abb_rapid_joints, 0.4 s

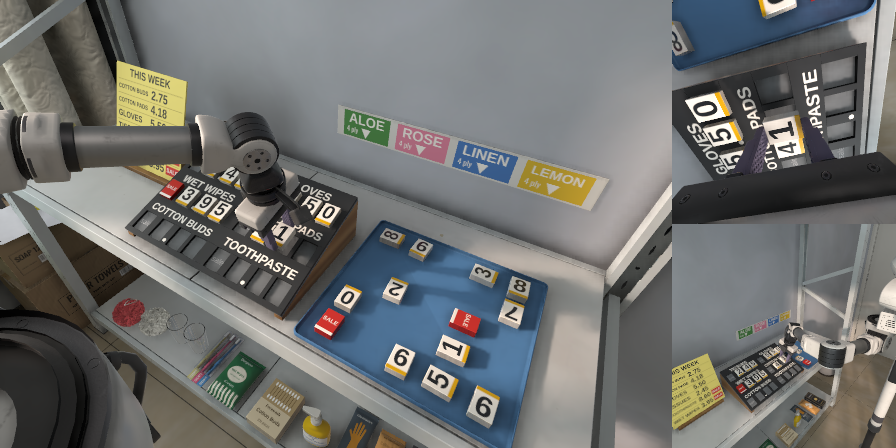R joints -84 101 96 121 96 69 52, 677 187 97, 26 6 -96, -97 2 -26, 45. Torso joints 575. Base. Camera 277 -149 567, 66 36 -66, 50 -87 2
MoveAbsJ [-84.4,101.0,96.1,120.8,95.8,69.1,52.4], vmax, fine, tool0;
g_MoveTo 45.0;
Set_torso [574.9];
Set_base [0.0,0.0,0.0];

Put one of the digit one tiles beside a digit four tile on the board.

MoveAbsJ [-84.1,100.7,96.8,120.5,96.4,68.9,52.2], vmax, fine, tool0;
g_MoveTo 38.9;
Set_base [0.0,0.1,0.0];
